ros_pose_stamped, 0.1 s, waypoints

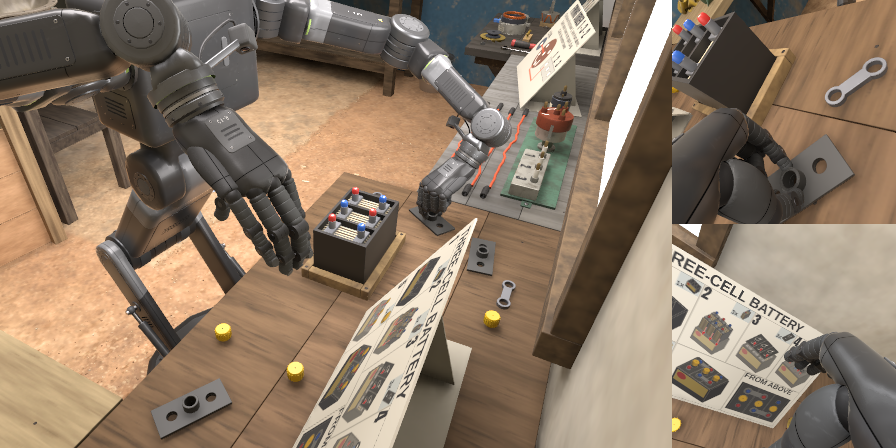R 472 -289 340, 0 0 -100, 100 0 0, 96, tips 15 -12 123, 21 106 124, 4 106 125, -13 107 122, -28 104 102. L 445 275 26, 0 0 -100, 49 87 0, 9, tips 15 -30 124, 16 -63 125, 6 -44 65, -10 -41 57, -21 -41 52. Base. Camera 780 -587 671, -46 65 -61, 81 58 2
right_pose: {position: {x: 0.4718, y: -0.2892, z: 0.3404}, orientation: {x: -0.707, y: -0.707, z: 0.001, w: 0.001}}
right_gripper: {position: 0.0960}
right_thumb: {thumb_x: 0.0149, thumb_y: -0.0120, thumb_z: 0.1231}
right_index: {index_x: 0.0211, index_y: 0.1056, index_z: 0.1242}
right_middle: {middle_x: 0.0039, middle_y: 0.1063, middle_z: 0.1253}
right_ring: {ring_x: -0.0126, ring_y: 0.1067, ring_z: 0.1216}
right_little: {little_x: -0.0282, little_y: 0.1044, little_z: 0.1022}
left_pose: {position: {x: 0.4452, y: 0.2745, z: 0.0261}, orientation: {x: 0.254, y: 0.967, z: 0.002, w: 0.001}}
left_gripper: {position: 0.0086}
left_thumb: {thumb_x: 0.0153, thumb_y: -0.0299, thumb_z: 0.1241}
left_index: {index_x: 0.0163, index_y: -0.0630, index_z: 0.1254}
left_middle: {middle_x: 0.0065, middle_y: -0.0439, middle_z: 0.0653}
left_ring: {ring_x: -0.0096, ring_y: -0.0411, ring_z: 0.0575}
left_little: {little_x: -0.0213, little_y: -0.0407, little_z: 0.0523}
base: {forward: 0.0000, left: 0.0000, turn_left: 0.000}

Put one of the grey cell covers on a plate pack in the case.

right_pose: {position: {x: 0.4716, y: -0.2889, z: 0.3405}, orientation: {x: -0.707, y: -0.707, z: 0.001, w: 0.001}}
left_pose: {position: {x: 0.4451, y: 0.2738, z: 0.0260}, orientation: {x: 0.262, y: 0.965, z: 0.002, w: -0.002}}
left_gripper: {position: 0.0000}
left_thumb: {thumb_x: 0.0168, thumb_y: -0.0460, thumb_z: 0.1195}
left_index: {index_x: 0.0181, index_y: -0.0474, index_z: 0.1203}
left_middle: {middle_x: 0.0065, middle_y: -0.0439, middle_z: 0.0641}
left_ring: {ring_x: -0.0097, ring_y: -0.0413, ring_z: 0.0573}
left_little: {little_x: -0.0213, little_y: -0.0415, little_z: 0.0515}
base: {forward: -0.0003, left: -0.0002, turn_left: 0.000}
